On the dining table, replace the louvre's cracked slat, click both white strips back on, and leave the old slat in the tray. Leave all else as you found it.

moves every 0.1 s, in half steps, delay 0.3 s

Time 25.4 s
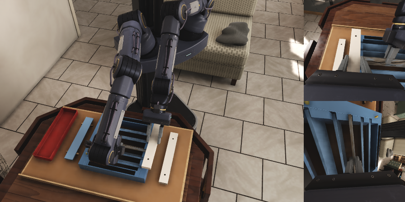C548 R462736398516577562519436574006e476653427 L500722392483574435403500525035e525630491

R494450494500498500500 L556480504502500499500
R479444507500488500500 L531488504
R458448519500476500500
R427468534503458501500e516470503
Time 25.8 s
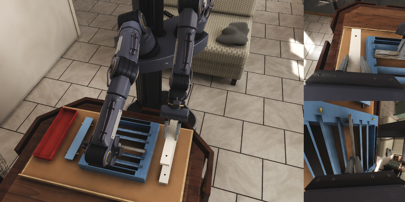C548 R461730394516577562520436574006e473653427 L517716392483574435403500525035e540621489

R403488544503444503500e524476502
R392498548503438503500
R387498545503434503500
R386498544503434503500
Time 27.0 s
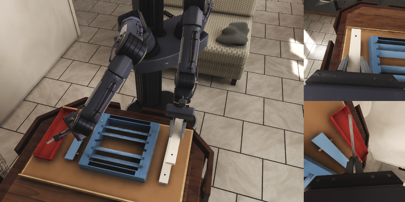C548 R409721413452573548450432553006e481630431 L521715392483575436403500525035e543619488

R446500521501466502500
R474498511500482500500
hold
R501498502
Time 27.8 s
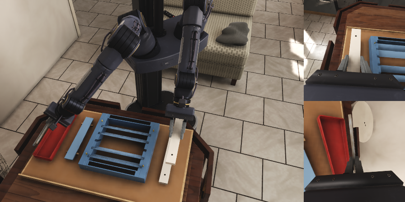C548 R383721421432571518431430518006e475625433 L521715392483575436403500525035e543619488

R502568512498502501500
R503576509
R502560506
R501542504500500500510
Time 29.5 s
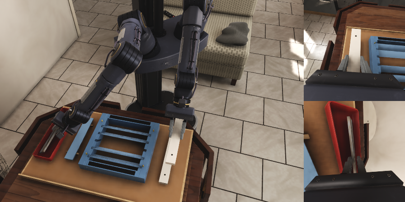C548 R386737422432571518431430519016e477639429 L521715392483575436403500525035e543619488

R549484489476494466500 L501496504
R554504490468492456540
R559514488464492451540
R559512488464490451540 L501498502
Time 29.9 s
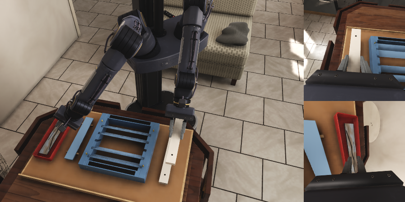C548 R393729420437577513426436521016e477625433 L521715392483575436403500525035e543619488

R557510487467490454540
R550506487469492458540
R540502488474494467528
R531500491480494473500
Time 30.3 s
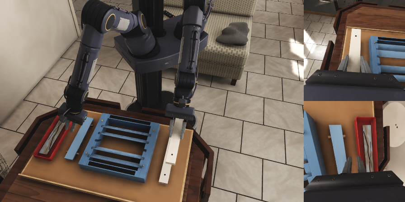C548 R404731418465593491409469528016e455608445 L521715392483575436403500525035e543619488

R520500497488496483500
hold
hold
hold
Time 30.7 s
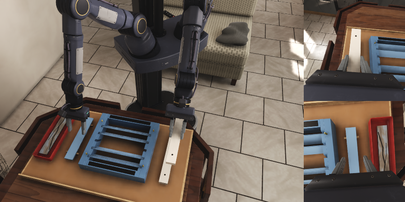C548 R413732415491595471403498525056e432605461 L521715392483575436403500525035e544619488

hold
hold
R501498502
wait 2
R501514502
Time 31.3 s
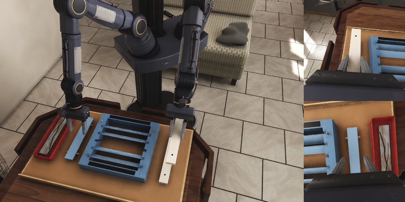C548 R414732415492595470403500525058e429605464 L521715392483575436403500525035e544619488

R501530502
R501540502
R499538503
R501532504
R501524504500500500460
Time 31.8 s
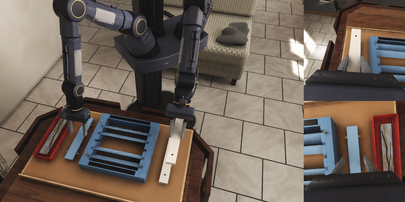C548 R414737415492595470403500525058e428607462 L521715392483575436403500525035e544619488

R501514502500500500460
R501506502500500500460
hold
R501498502498500501460
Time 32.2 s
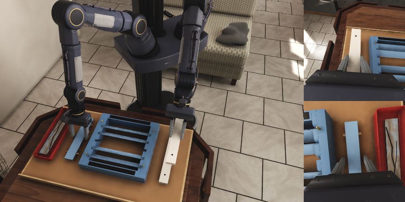C548 R414743415492595470403500525058e426613459 L521715392483575436403500525035e544619488

R501496502498500501461
hold
hold
hold
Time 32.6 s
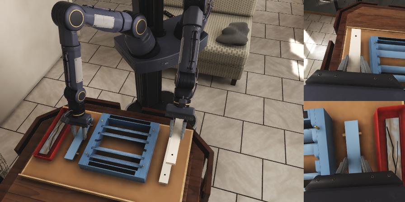C548 R414744415492595470403500525039e426614458 L521715392483575436403500525035e544619488

R501476502
R501448502
R504414501499498503500
R510396499498492505500
R528412490493474515500
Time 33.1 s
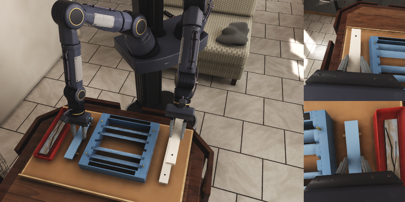C548 R413741415492595470403500525039e426613459 L521715392483575436403500525035e544619488

R545448484487456524500
R557480480484446529500
R558490478483444531500e537496472
R561496479483444531500
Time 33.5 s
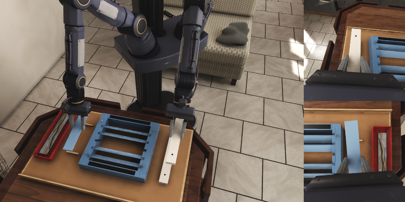C548 R417723413489593465401493513039e434599466 L522715392483575436403500525035e544619488

R561496481481444532500
R561496481481444532500
R561496479481446532500
R562496479483446531500
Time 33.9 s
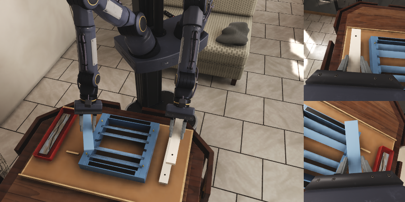C548 R429722409487585450407472476039e442596462 L521715392483575436403500525035e544619488

R563496480483446529500
R564496482483444529500
R564496482483444531500
R562496483483448531500
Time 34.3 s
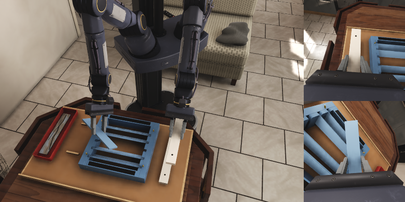C548 R442721404491576435431448449039e449599455 L521715392483575436403500525035e544619488

R562496483483448529500
R552506484485456524500
R537518485489468517500
R519532487495482510500
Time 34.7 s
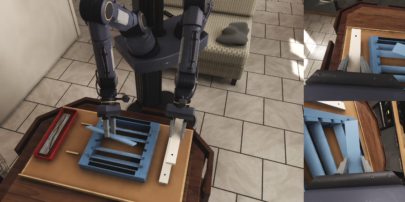C548 R455721400503566425468430436039e454603449 L521715392483575436403500525035e544619488

R505536490497492503500
R500524494498498501500
hold
R501498502
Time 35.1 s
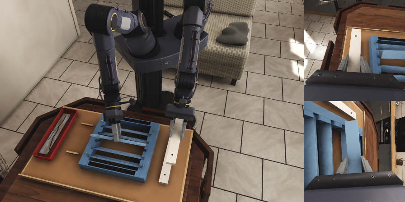C548 R461725397512563423488424436039e457610443 L521715392483575436403500525035e543619488

hold
hold
R498504494
R495510487501502502500
R495512487
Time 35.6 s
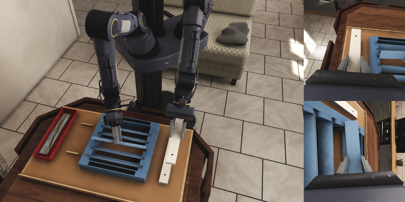C548 R461728396512562423489423437039e457613441 L521715392483575436403500525035e544619488

R499508490
R499508498
R504506505
R506506506501500502500
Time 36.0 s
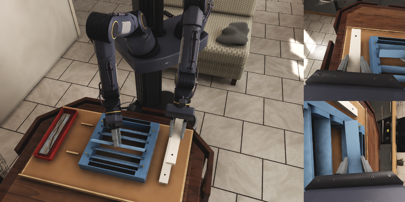C548 R461730394511562423489423437039e458615439 L521715392483575436403500525035e544619488

R508504506
R506504506
R504506507499502498500
R503508509499504496500
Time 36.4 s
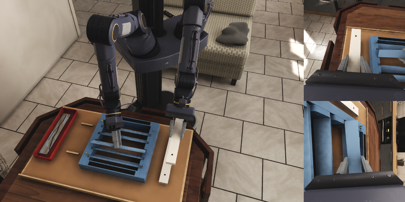C548 R461732393511563423489424436039e458617438 L521715392483575436403500525035e544619488

R503508509499504496500
R501508510498504494500
R501504508499504496500
R500502506
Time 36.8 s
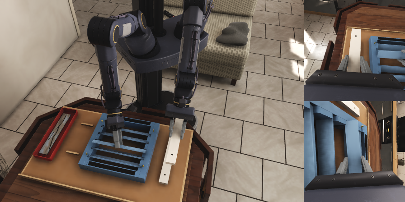C548 R462733394511562422488423437039e459618438 L521715392483575436403500525035e544619488

hold
hold
hold
R501496502499500498510
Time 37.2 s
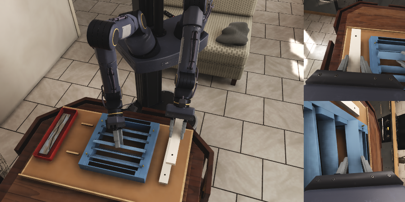C548 R462735396511561422484423438039e458620437 L521715392483575436403500525035e544619488

R501494502499500498505
hold
hold
R501498504508500499500
R501502504518500496500
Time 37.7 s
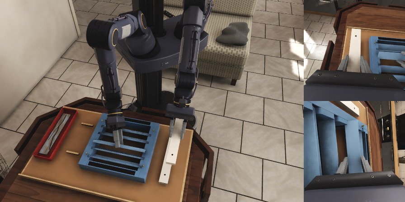C548 R462734396511561422483424438039e457620437 L521715392483575436403500525035e544619488

R501504504527500493500
R503510508537500490500
R503510508542500488500
R501512510542500488500
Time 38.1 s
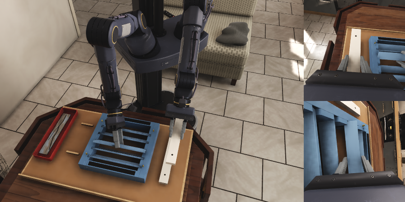C548 R462735396512566425482427433044e457618438 L521715392483575436403500525035e544619488

R501508508535500492500e435494531
R498504507524500496500e437504526
R499500504512500498500
hold
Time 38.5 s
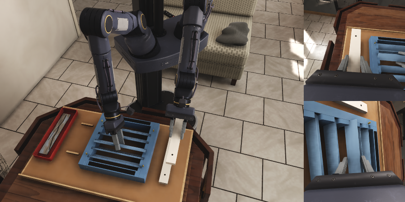C548 R462737397518582446477450417044e451612444 L521715392483575436403500525035e544619488

hold
hold
R502490506 L521496499
R503480509 L540492495
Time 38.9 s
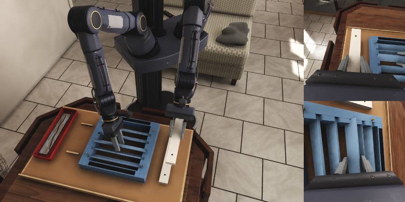C548 R462738397519587456476460411044e443612447 L521715392483575436403500525035e544619488

R506464517 L561490492
R513454521499502498512 L569490491
R531452517499518492500 L573490490
R553458507497536484500 L573488490
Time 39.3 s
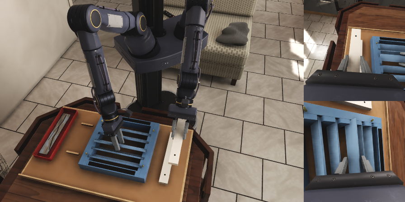C548 R462737398519587456476460411044e443611448 L524715392484575436403501525035e547619487

R572472494495550480500 L572490488
R576486487494558477500 L572490488499500503500
R577494484494562477500 L564490491
R573494485494562477500 L551492493
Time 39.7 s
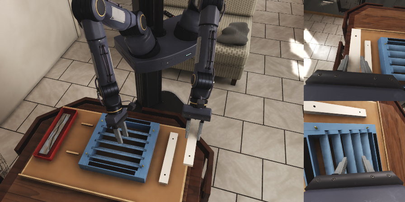C548 R468728401519586452464461415053e450602451 L539713389483575436403501525035e560618486

R577492484496562476500 L529492498
R573494485496562476500
R573494485494560477500 L501496502
R576494487493560475500
